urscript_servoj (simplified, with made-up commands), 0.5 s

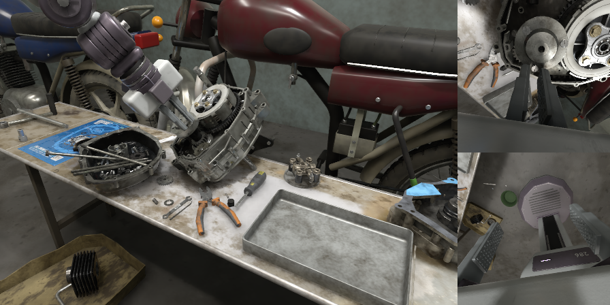R joints 138 4 -85 115 -72 46 -149, 306 43 493, 0 0 -100, 0 -100 0, 104. L joints 56 102 -99 103 -11 -8 16, 375 610 155, 59 10 -80, 74 31 59, 13. Torso joints 529. Camera 287 14 406, 25 85 -47, 96 -29 0
right: servoj([2.4146, 0.0754, -1.4789, 2.0073, -1.2611, 0.8092, -2.6053])
right: rq_move(0)
left: servoj([0.9824, 1.7840, -1.7288, 1.8063, -0.1848, -0.1340, 0.2859])
left: rq_move(223)
set_torso([0.529])

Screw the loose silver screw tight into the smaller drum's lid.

right: servoj([2.4192, 0.0754, -1.4789, 2.0020, -1.2635, 0.8151, -2.6106])
left: servoj([0.9704, 1.7842, -1.7042, 1.8025, -0.1995, -0.1273, 0.6499])
left: rq_move(240)
set_torso([0.527])
